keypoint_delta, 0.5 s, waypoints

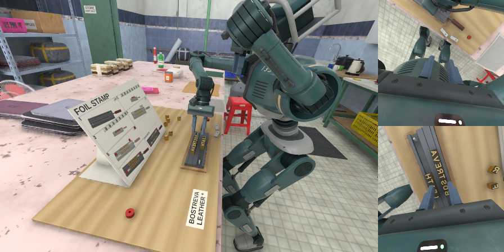R 65 387 663, -6 96 -27, -95 3 30, 32. L 215 132 758, 0 100 1, -15 -1 99, 32. Base. Camera 480, 3 48 88, 100 -6 0

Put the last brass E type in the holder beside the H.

R438498625482501495527512552 L500501500500499499500499499 B500500500
